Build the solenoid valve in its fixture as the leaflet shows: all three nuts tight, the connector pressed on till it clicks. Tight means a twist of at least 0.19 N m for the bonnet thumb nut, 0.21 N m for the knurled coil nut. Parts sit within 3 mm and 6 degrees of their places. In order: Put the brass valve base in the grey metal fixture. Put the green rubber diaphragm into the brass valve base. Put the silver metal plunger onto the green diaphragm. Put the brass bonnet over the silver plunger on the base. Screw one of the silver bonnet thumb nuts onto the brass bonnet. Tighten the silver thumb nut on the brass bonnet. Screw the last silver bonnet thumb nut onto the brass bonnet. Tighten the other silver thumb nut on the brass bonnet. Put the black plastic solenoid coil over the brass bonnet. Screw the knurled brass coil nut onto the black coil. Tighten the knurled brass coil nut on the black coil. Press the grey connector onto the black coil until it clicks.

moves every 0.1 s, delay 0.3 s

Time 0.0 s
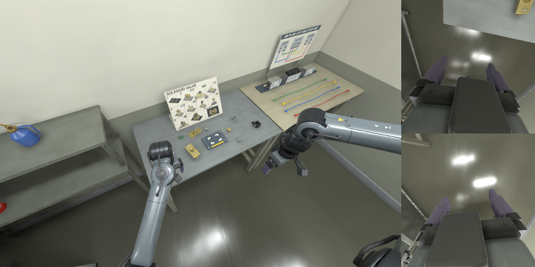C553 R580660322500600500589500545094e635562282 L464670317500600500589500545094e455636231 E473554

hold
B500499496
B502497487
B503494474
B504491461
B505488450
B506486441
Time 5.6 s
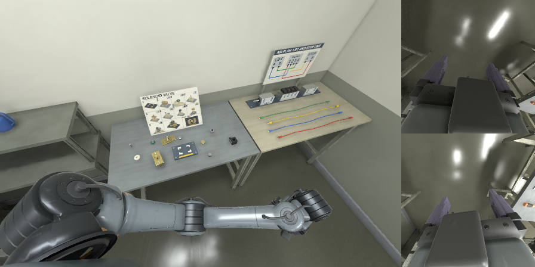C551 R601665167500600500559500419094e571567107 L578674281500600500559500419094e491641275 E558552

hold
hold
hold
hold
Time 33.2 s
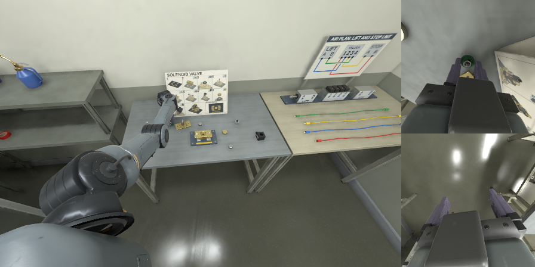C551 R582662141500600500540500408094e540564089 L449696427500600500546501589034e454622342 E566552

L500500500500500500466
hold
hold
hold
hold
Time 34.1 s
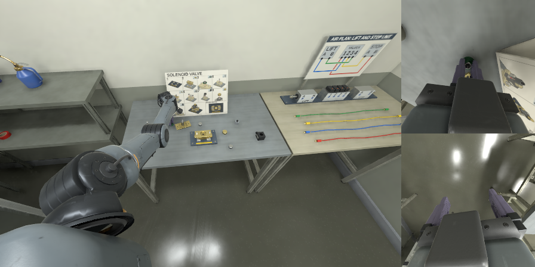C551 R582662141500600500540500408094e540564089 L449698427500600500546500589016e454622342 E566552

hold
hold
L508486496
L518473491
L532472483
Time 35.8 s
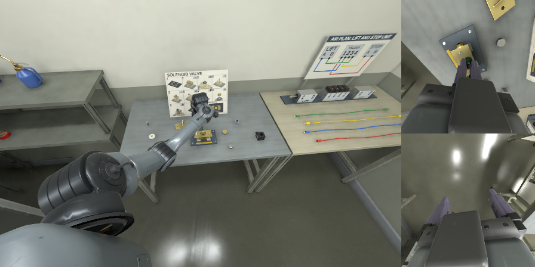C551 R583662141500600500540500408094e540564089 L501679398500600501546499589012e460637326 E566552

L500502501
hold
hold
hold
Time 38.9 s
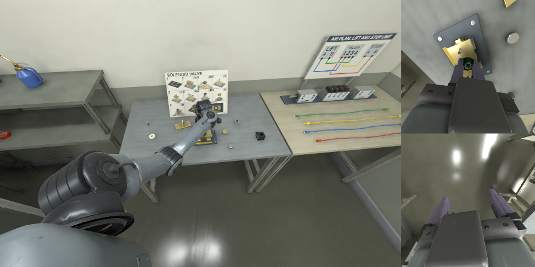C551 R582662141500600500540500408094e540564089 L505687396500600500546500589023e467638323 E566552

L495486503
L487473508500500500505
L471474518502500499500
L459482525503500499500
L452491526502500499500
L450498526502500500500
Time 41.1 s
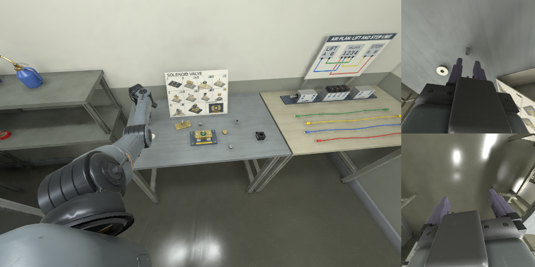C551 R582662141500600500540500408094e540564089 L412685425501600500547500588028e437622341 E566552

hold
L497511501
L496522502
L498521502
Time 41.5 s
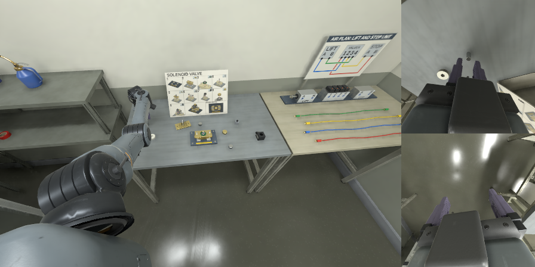C551 R582662141500600500540500408094e540564089 L411687425500600500547500589028e436621342 E566552

L500514501500499500500
L500507500
hold
hold
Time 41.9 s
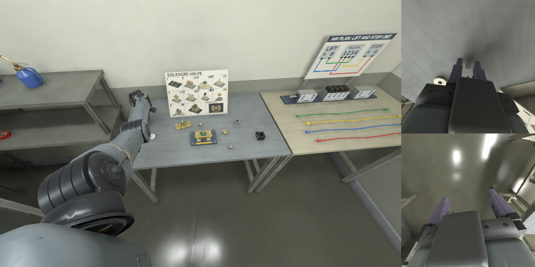C551 R582662141500600500540500408094e540564089 L410695426500600500546500589028e436618344 E566552

L500500500500500500472
hold
hold
hold
hold
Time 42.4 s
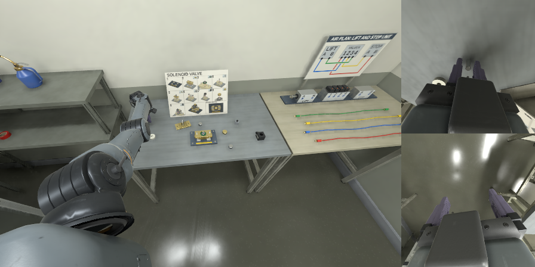C551 R582662141500600500540500408094e540564089 L410696426500600500546500589028e436618344 E566552

hold
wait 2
L508487500
L519476500
L536478499
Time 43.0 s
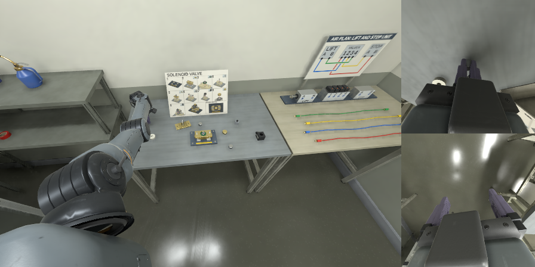C551 R582662141500600500540500408094e540564089 L410696426500600500546500589010e436618344 E566552

L550485497
L557490495
L558493494
L556494492
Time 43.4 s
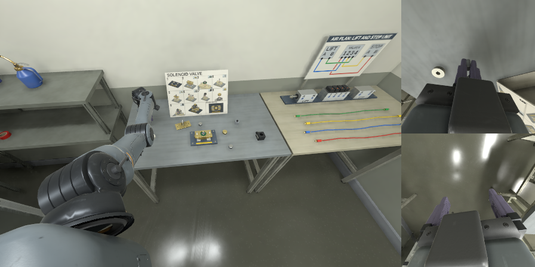C551 R582662141500600500540500408094e540564089 L418688425500600500546500589010e440622341 E566552

L556494489
L556494487
L556494485
L555494483
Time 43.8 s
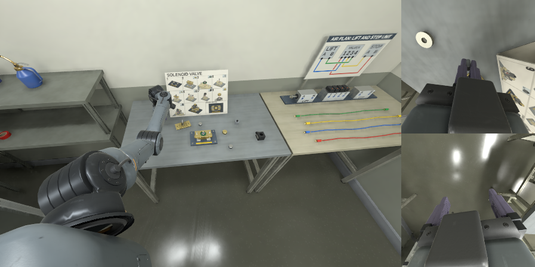C551 R582662141500600500540500408094e540564089 L443684422500600500546500589010e449628337 E566552

L553494481
L552494479
L551495477
L549495476
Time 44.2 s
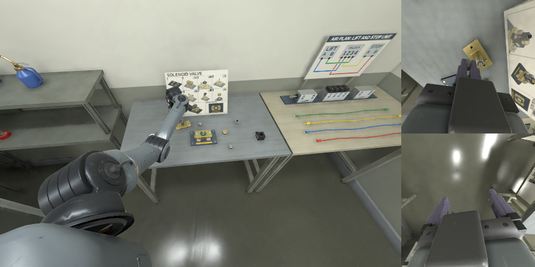C551 R582662141500600500540500408094e540564089 L468682415500600500546500589010e455632332 E566552

L546495476
L539497478
L530500483
L518505489
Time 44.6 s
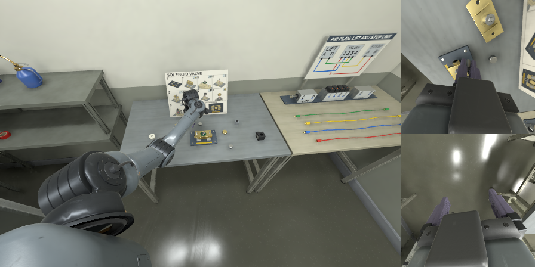C551 R582662141500600500540500408094e540564089 L491679405500600500546500589010e459635329 E566552

L509508494
L503506498
hold
hold
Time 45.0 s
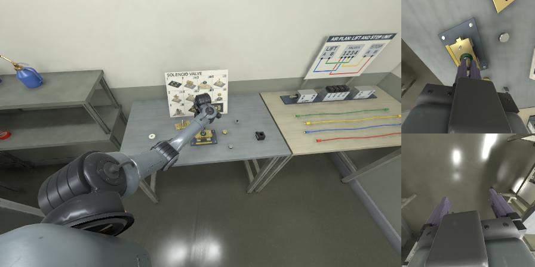C551 R583662141500600500540500408094e540564089 L504679397500600500546500589010e463636327 E566552

hold
hold
hold
hold
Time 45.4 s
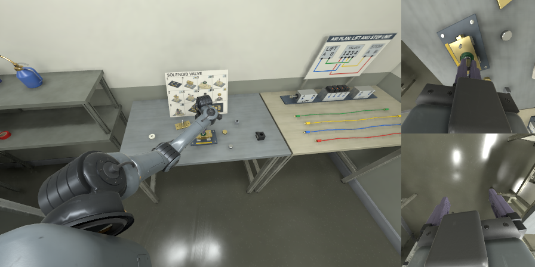C551 R582662141500600500540500408094e540564089 L505681397500600500546500589010e464636326 E566552

hold
L500501499
L500503498500501501500
L500504499
L500504500
L501505500
L500505500
L500505500
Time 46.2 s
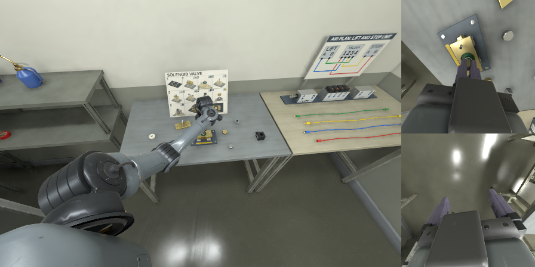C551 R582662141500600500540500408094e540564089 L505682396499600500547500589010e464636325 E566552

L500505500
L500504500
hold
hold
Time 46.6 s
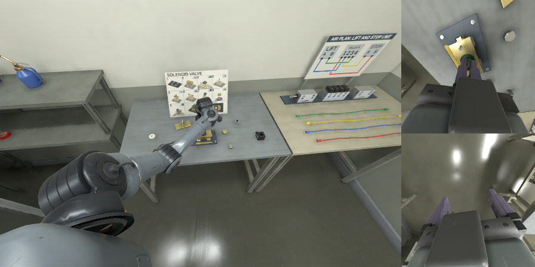C551 R582662141500600500540500408094e540564089 L505684396499600500546500589010e466637324 E566552

L500501500500500500510
hold
hold
hold
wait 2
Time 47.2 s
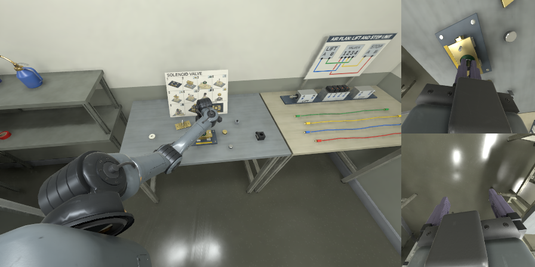C551 R582662141500600500540500408094e540564089 L505685396499600500546501589010e466637324 E566552

L500499500
hold
hold
hold
L495485505
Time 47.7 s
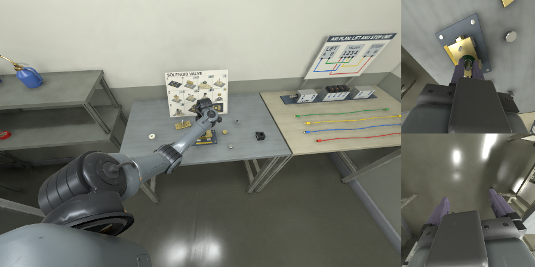C551 R582662141500600500540500408094e540564089 L505685396499600500546500589020e466637324 E566552

L488472512500500500515
L476475527500499499500
L465487538500497499500
L461498542500497500500
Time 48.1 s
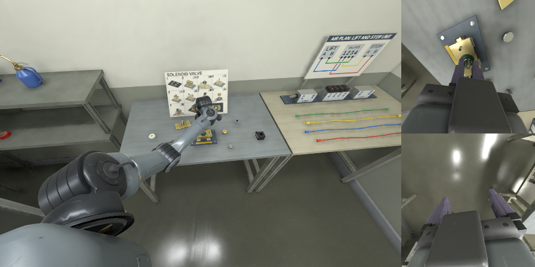C551 R583662141500600500540500408094e540564089 L503681398499600500547500589020e465636325 E566552

L461505542500498500500
L466508537501498500500
L473510529
L483512518
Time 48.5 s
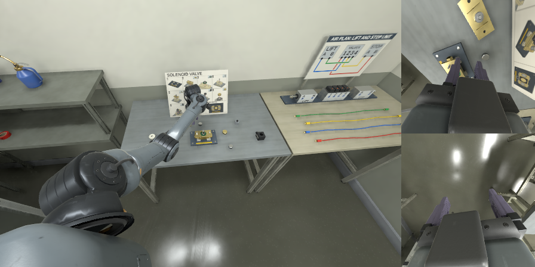C551 R582662141500600500540500408094e540564089 L491676412500600500544500590036e464630333 E566552

L492512509
L497508504
hold
L500500500500499500500
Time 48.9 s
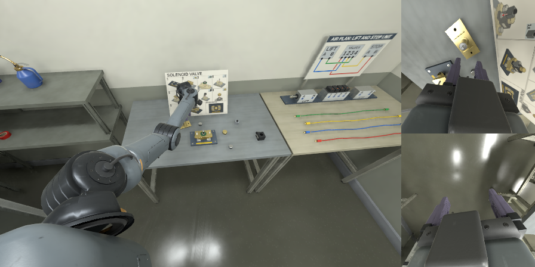C551 R582662141500600500540500408094e540564089 L479681425500600500542500591035e466621340 E566552

L501500500
hold
hold
L490500497
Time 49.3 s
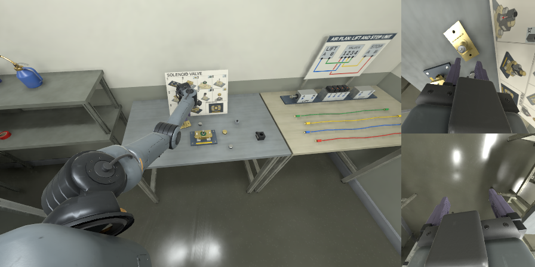C551 R582662141500600500540500408094e540564089 L478682426500600500541500591035e467620341 E566552

L481500495
L481500495
L487500496500499501500
L494500498
